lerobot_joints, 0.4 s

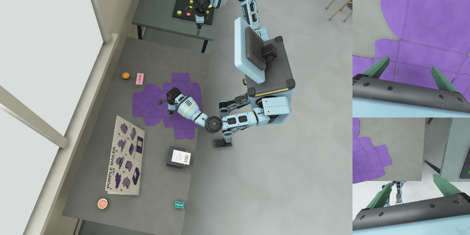R joints 8 128 30 100 126 -88 26, 453 -391 334, 0 0 -100, 0 -100 0, 110. L joints 105 14 -78 62 73 -90 46, 632 99 65, 4 0 -100, 0 -100 0, 110. Torso joints 390. Base. Camera 739 754 1464, -10 -38 -92, -100 3 9
{"right_j1.pos": 8.2, "right_j2.pos": 128.2, "right_j3.pos": 29.6, "right_j4.pos": 100.2, "right_j5.pos": 125.8, "right_j6.pos": -88.0, "right_j7.pos": 26.1, "right_grip.pos": 100, "left_j1.pos": 105.2, "left_j2.pos": 13.8, "left_j3.pos": -78.3, "left_j4.pos": 61.9, "left_j5.pos": 73.1, "left_j6.pos": -89.6, "left_j7.pos": 46.4, "left_grip.pos": 100, "t1.pos": 389.8, "forward.pos": 0.0, "left.pos": 0.0, "turn_left.pos": 0.0}

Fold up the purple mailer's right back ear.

{"right_j1.pos": 8.1, "right_j2.pos": 128.2, "right_j3.pos": 29.6, "right_j4.pos": 100.2, "right_j5.pos": 125.8, "right_j6.pos": -88.0, "right_j7.pos": 26.1, "right_grip.pos": 100, "left_j1.pos": 104.9, "left_j2.pos": 13.9, "left_j3.pos": -78.2, "left_j4.pos": 60.9, "left_j5.pos": 74.3, "left_j6.pos": -91.6, "left_j7.pos": 45.4, "left_grip.pos": 100, "t1.pos": 389.8, "forward.pos": 0.0, "left.pos": 0.0, "turn_left.pos": 0.0}
